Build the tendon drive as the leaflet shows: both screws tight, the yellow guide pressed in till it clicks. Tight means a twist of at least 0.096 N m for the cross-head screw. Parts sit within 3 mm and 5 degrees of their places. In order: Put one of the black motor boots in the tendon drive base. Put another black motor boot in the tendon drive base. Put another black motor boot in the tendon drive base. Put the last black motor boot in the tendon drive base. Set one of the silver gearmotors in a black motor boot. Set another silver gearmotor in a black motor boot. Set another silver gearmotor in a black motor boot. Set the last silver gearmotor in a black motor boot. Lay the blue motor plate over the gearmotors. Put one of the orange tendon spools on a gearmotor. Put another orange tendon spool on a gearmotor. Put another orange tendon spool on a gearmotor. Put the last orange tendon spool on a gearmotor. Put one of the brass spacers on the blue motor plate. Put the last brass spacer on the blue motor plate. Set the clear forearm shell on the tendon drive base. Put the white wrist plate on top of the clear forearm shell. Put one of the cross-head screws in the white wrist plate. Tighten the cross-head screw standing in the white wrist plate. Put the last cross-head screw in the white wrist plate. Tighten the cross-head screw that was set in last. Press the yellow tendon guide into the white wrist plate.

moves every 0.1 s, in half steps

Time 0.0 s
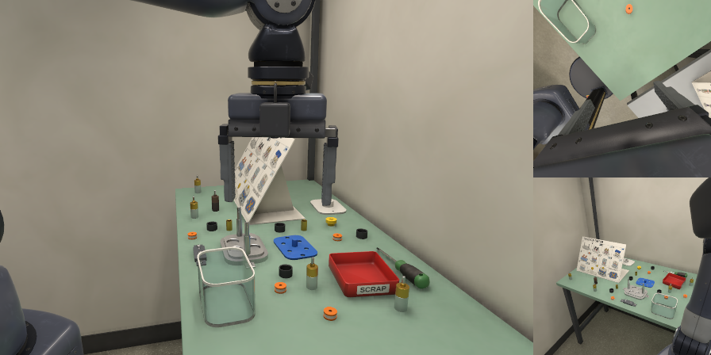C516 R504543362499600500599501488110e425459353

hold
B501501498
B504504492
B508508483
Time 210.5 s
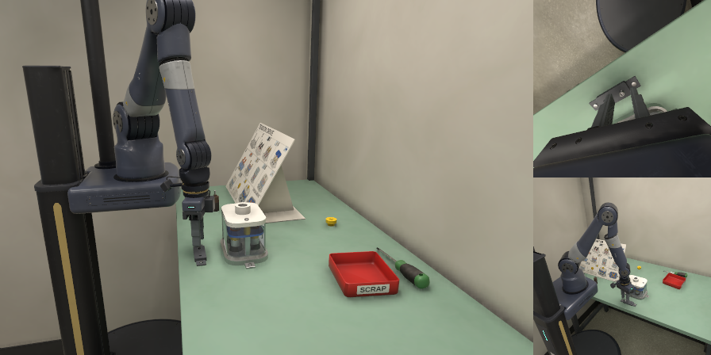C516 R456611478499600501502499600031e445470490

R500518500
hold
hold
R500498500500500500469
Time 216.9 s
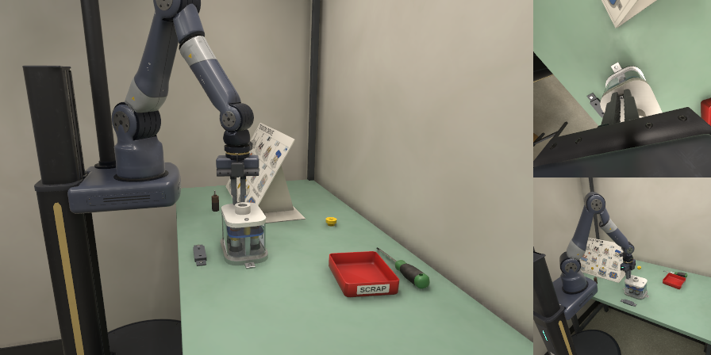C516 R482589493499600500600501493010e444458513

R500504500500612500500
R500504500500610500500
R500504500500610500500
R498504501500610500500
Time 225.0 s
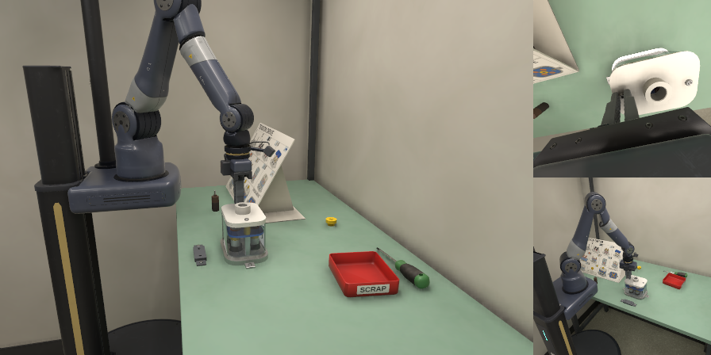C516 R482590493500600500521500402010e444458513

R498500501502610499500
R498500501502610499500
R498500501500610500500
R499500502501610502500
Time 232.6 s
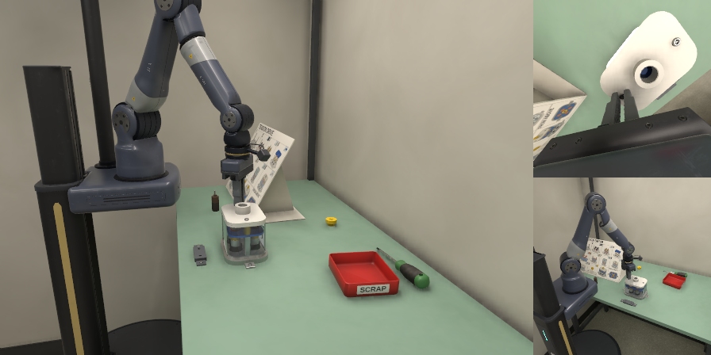C516 R482590493499600500460500408010e445458513

R497500503502610499500
R497500503500610500500
R499500502500612500500
R499500502502610499500
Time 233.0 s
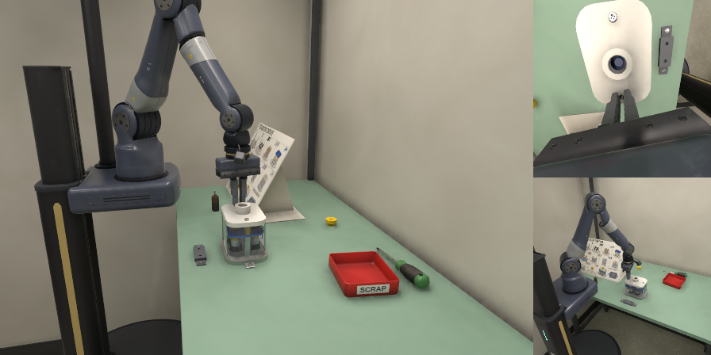C516 R482590493500600500405500468010e444458513

R499500502502608499500
R499500502502608499500
R499500502502612499500
R499500502500612500500
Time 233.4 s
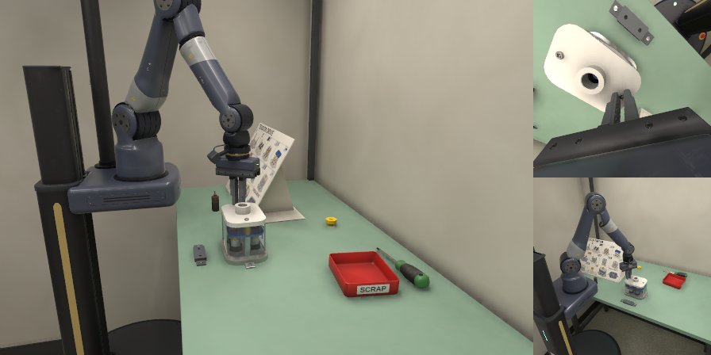C516 R482590493500600500408500538010e444458513

R499500502500608500500
R499500502502610499500
R501500502502610499500
R501500502500608500500
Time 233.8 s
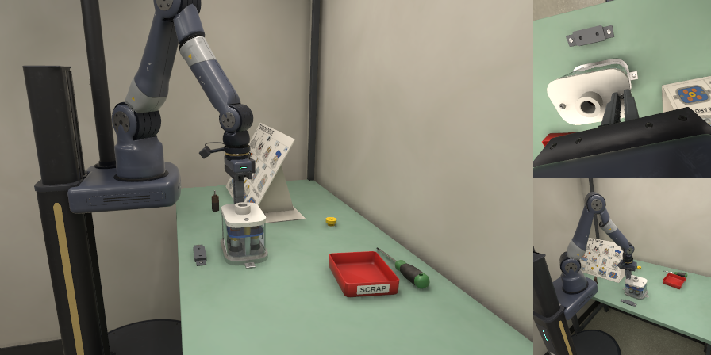C516 R482590493500600500475500597010e444458513

R501500502500602500500
R501500502500564500500
R501500502500524500500
hold
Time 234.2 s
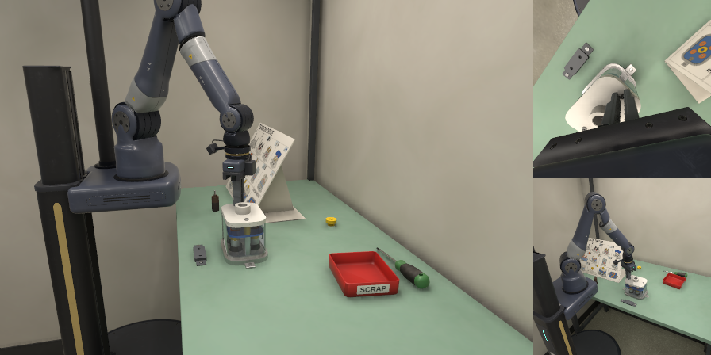C516 R482590493499600500525500597010e445458513

hold
R501500502502498499510
R501500502502498499507
hold
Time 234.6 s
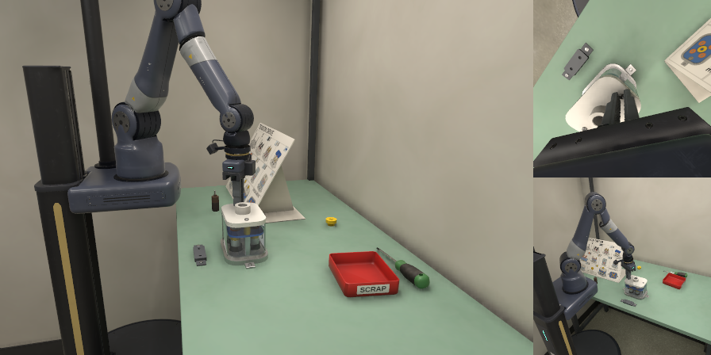C516 R482590493499600500525500597010e445458513

hold
hold
hold
R500500500500492500500
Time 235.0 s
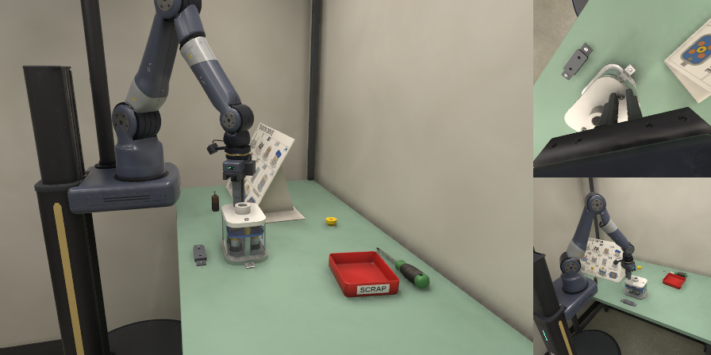C516 R482590494499600501524500597017e445458513

R499500498500454500500
R500498500500412500500
R500498500499394498500
R500500500499392498500
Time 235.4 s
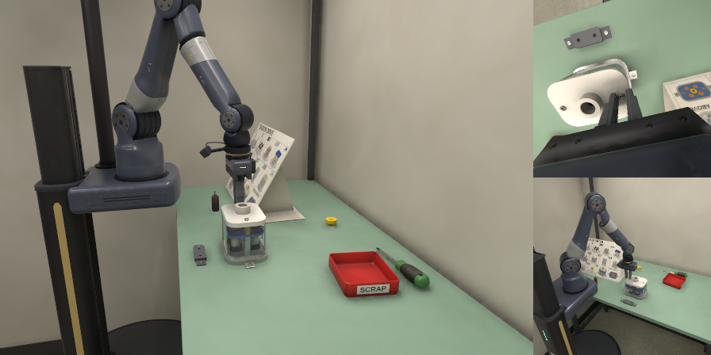C516 R482590493500600500461500592017e444458513

R498500501500390500500
R500500500500390500500
R500500500500390500500
R498500501500390500500
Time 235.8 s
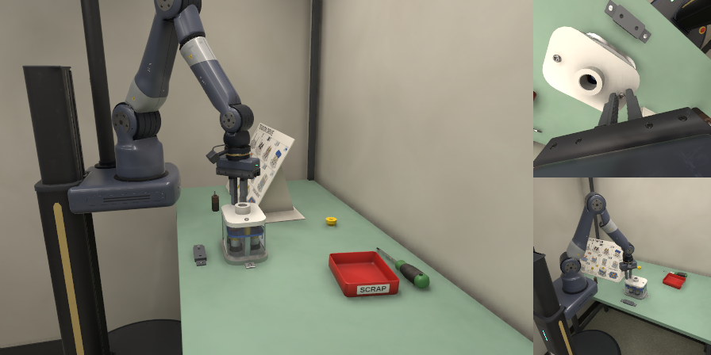C516 R482590493499600500406499534017e445458513

R498498501500388500500
R499498498500392500500
R499500498500390500500
R498500501500390500500
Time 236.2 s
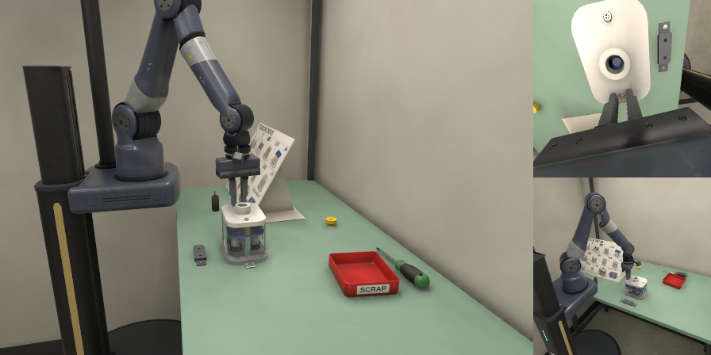C516 R482590493499600500412500453017e445458513

R498500501500390500500
R500498500500390500500
R500500500500390500500
R500500500500390500500
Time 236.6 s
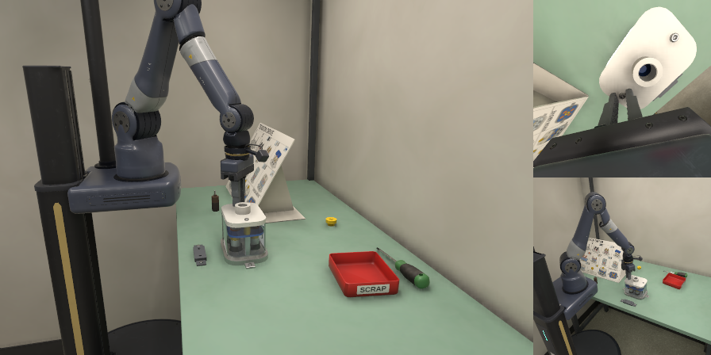C516 R482590493499600501474500403017e445458513

R498500501500390500500
R498498501500388500500
R500498500500388500500
R500500500500392500500
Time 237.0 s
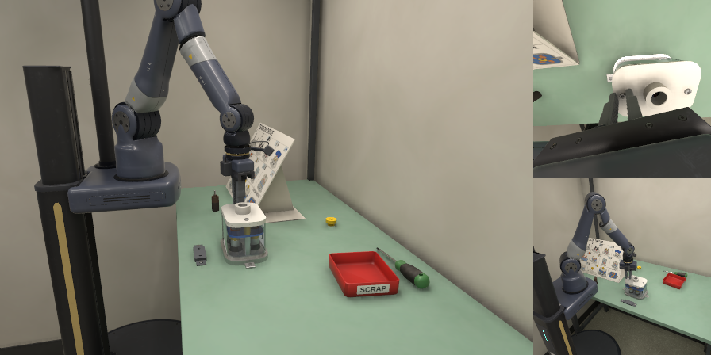C516 R482590493499600501554501416017e445458513

R500500500500390500500
R498500501499390498500
R498498501499390498500
R498498501500390500500
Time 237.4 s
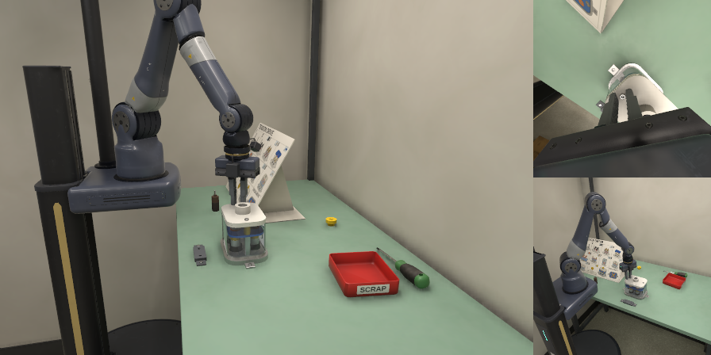C516 R482590493499600501599501483017e444458513

R500500500500390500500
R500500500500392500500
R500500500500390500500
R500500500500398500500
